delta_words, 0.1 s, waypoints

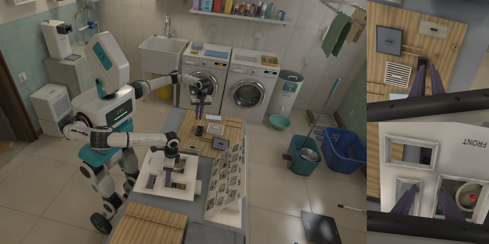R -7 963 770, -1 100 0, 14 0 99, 61. L 165 917 1237, 0 100 1, -99 0 -13, 13. Base. Camera 1105, 4 61 79, 100 -7 0

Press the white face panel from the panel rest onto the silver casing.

R right 14 away 47 ccw 1 close 10 L right 0 tipaway 0 B500500500
